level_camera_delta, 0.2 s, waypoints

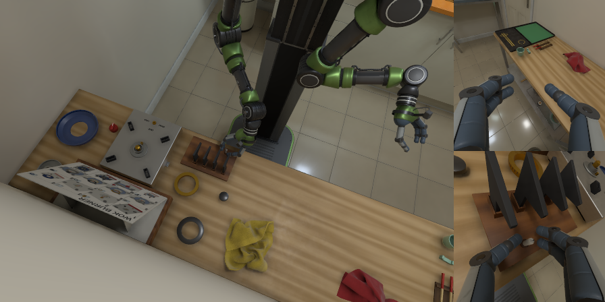R 48 1142 487, -68 69 -24, -66 -43 62, 22, tips 0 -20 146, 12 19 147, -12 19 147. L 718 880 416, 42 57 -70, -86 0 -52, 50, tips 0 34 145, 12 -33 147, -12 -33 147. Base. Camera 1190, 4 92 39, 100 -4 0

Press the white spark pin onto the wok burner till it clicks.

R500501500500500500501t500500500i500500500m500501500 L500500500500500500501t500500500i500500499m500500499 B500500500
